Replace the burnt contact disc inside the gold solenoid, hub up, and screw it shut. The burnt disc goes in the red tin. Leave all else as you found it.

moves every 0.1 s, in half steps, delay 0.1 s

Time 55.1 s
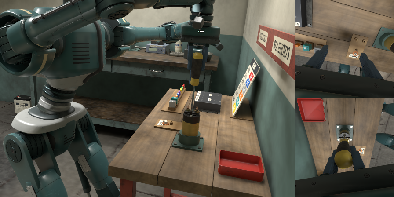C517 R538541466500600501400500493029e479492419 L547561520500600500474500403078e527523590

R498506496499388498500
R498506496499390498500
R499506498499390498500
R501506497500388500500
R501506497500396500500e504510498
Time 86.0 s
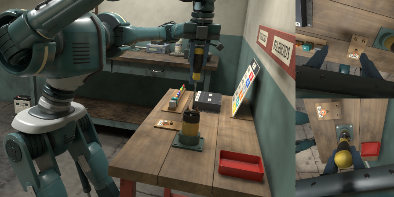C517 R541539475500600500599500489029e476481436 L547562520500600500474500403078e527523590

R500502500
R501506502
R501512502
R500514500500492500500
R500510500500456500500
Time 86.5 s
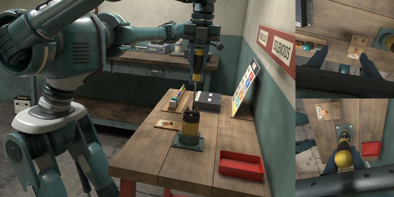C517 R541540475500600500599500488029e477481436 L547562520500600500474500403078e527523590

R500504500500418500500
R502504499500396500500
R502504499500390500500
R500504500500390500500
R501504502499388498500
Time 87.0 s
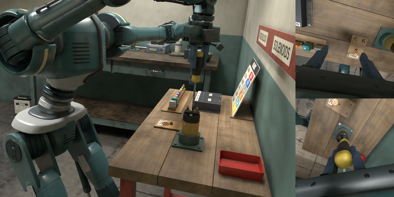C517 R541541475500600500585500553029e478485433 L547562520500600500474500403078e527523590

R501504502500390500500
R501504502498388501500
R500504500498388501500
R498504501500390500500e506512495
R500504500500390500500
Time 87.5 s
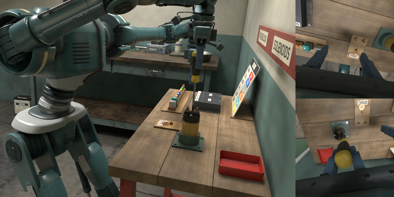C517 R541541476500600500502500600029e481490431 L547562520500600500474500403078e527523590

R498504501498390501500
R498504501498388501500
R498504501500390500500
R497504499500390500500
R497504499499390498500
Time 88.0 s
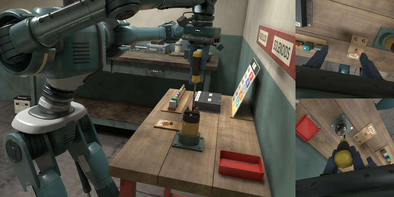C517 R541541476500600500418500557029e482493430 L547562520500600500474500403078e527523590

R498504501497390499500
R500506500498390501500
R499506498498390501500
R499506498500388500500
R497506499499388498500
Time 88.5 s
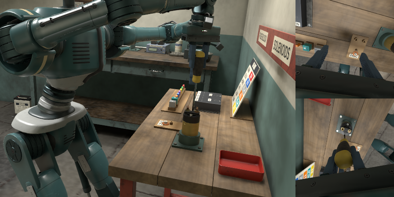C517 R541541477500600500407500464029e483496429 L547561520500600500474500403078e527523590

R499506498499390498500e503506496
R499506498500390500500
R501506497500396500500
R500506500500434500500
R500506500500474500500
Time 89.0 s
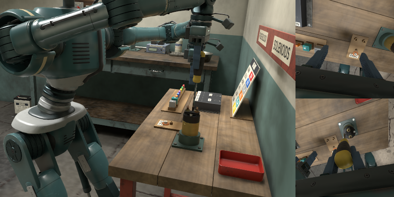C517 R540541476500600500477500403029e484499427 L547562520500600500474500403078e527523590

hold
R501506502500498500500
hold
R500504500
R500498500
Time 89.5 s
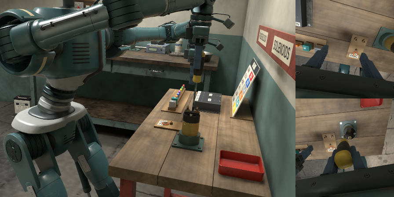C517 R540541476500600500488500401029e484499428 L547561520500600500474500403078e527523590

R500492500
R500488500
R500490500500506500500
R501494502500534500500
R501496502501568502500
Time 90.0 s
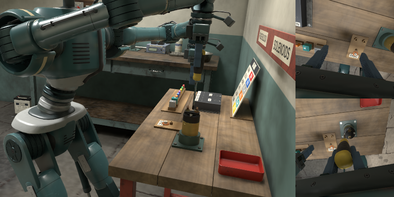C517 R540539476500600500484500401029e484498428 L547561520500600500474500403078e527523590

R501496502501598502500
R501498502500612500500
R501500502500620500500
R502500499501622502500
R502500499501622502500e494482505
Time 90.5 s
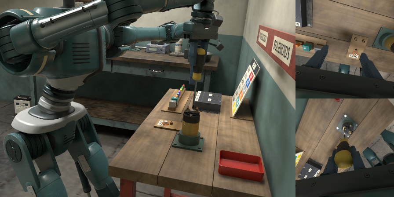C517 R541539476500600500412500453029e483496429 L547561520500600500474500403078e527523590

R502500499500622500500
R502500499500622500500
R502498499501622502500
R502498499501622502500
R502500499500622500500
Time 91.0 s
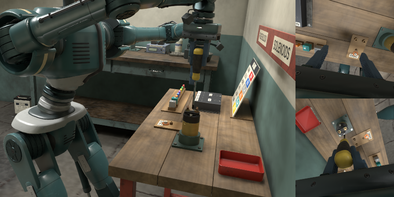C517 R541539476500600501418499557029e482492430 L547562520500600500474500403078e527523590

R501500497500622500500
R500500496501622502500
R501498497501622502500
R499498498501622502500e489478510
R499500498500622500500
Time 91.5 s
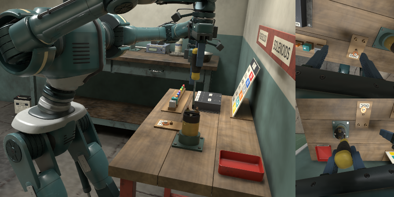C517 R541539476500600501512500599029e480489431 L547562520500600500474500403078e527523590

R499500498500622500500
R497500499501622502500
R497500499501620502500
R498498501501608502500
R498498501501592502500
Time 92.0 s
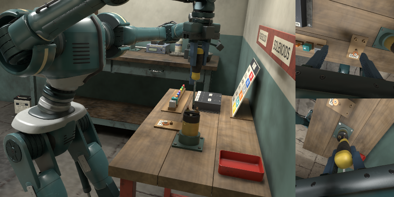C517 R541539475500600500593500536029e478484434 L547562520500600500474500403078e527523590

R500498500500572500500
R500500500500550500500
R500500500500528500500
hold
R500500500500502500500
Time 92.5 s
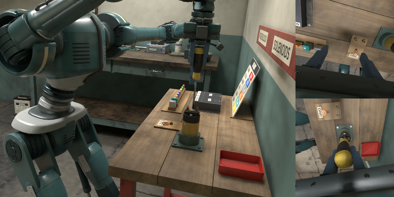C517 R541539475500600500599500489029e477482436 L547562520500600500474500403078e527523590

hold
hold
R499502498
R499504498
R499510498
R500514500500492500500
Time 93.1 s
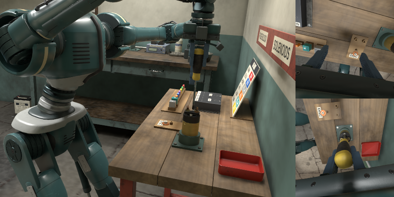C517 R541540475500600500599500488029e477482435 L547562520500600500474500403078e527523590

R500510500500456500500
R500504500500418500500
R500502500500396500500e509514491
R500502500500392500500
R501502502498392501500
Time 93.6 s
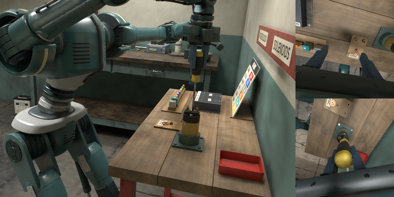C517 R541541475500600501589499545029e478484433 L547562520500600500474500403078e527523590

R501504502498390501500
R500504500498390501500
R500504500500390500500
R500504500500392500500
R498504501498390501500
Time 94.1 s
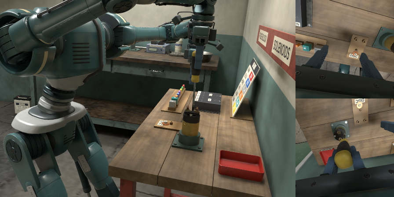C517 R541541476500600501512499599029e480488431 L547562520500600500474500403078e527523590

R498504501498390501500
R498504501498390501500
R498504501498390501500
R497504499498390501500e504510498
R497504499498390501500
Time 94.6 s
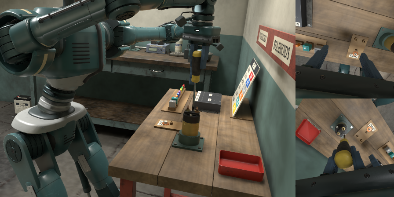C517 R541541476500600501424500565029e482493429 L547562520500600500474500403078e527523590

R497504499498390501500
R497504499497392499500
R497504499497392499500
R497504499498390501500
R499504498498392501500
